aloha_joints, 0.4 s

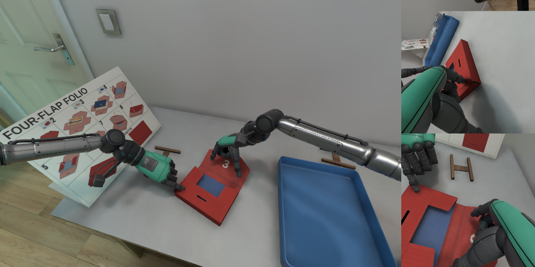R joints 69 38 -79 89 83 -55 1, 490 -47 824, -28 4 -96, 63 76 -15, 69, tips 17 -10 124, 14 104 124, 6 44 74, -10 40 66, -19 35 61. L joints 81 57 -105 97 130 -43 -112, 438 141 790, 27 -22 -94, 43 90 -9, 68, tips 15 9 124, 14 -104 124, 6 -43 74, -10 -40 66, -19 -34 61. Torso joints 259. Base. Head 4 38. Camera 132 6 1316, 72 6 -70, 7 -100 -1
[1.408, 0.998, -1.837, 1.687, 2.273, -0.756, -1.948, 0.71, 0.015, 0.009, 0.124, 0.014, -0.104, 0.124, 0.006, -0.043, 0.074, -0.010, -0.040, 0.066, -0.019, -0.034, 0.061, 1.208, 0.663, -1.386, 1.560, 1.447, -0.962, 0.011, 0.72, 0.017, -0.010, 0.124, 0.014, 0.104, 0.124, 0.006, 0.044, 0.074, -0.010, 0.040, 0.066, -0.019, 0.035, 0.061, 0.259, 0.000, 0.000, 0.000, 0.070, 0.663]

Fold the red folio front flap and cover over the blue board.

[1.409, 0.994, -1.843, 1.686, 2.264, -0.750, -1.942, 0.70, 0.015, 0.009, 0.124, 0.015, -0.103, 0.125, 0.006, -0.043, 0.074, -0.010, -0.040, 0.065, -0.019, -0.034, 0.061, 1.326, 0.525, -1.432, 1.249, 1.430, -1.113, -0.109, 0.72, 0.016, -0.010, 0.124, 0.014, 0.105, 0.123, 0.006, 0.044, 0.074, -0.010, 0.040, 0.066, -0.019, 0.035, 0.061, 0.260, 0.000, 0.000, 0.000, 0.070, 0.663]
